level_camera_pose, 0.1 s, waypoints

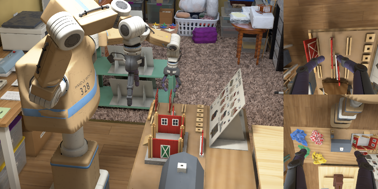R -38 646 1262, 0 100 0, 16 0 99, 126, tips 0 -74 146, 0 74 147. L 150 1042 2061, -5 100 1, 99 5 -15, 32, tips 0 25 146, 0 -24 146. Base. Camera 1181, -1 46 89, 100 1 0
R491662566500600500516500599126t500500500i500500500 L537760765495600501599505485032t500500500i500500500 B500500500

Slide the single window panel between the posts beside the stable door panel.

R490661566500600500516500599126 L537760765495600501599505486033 B500500501
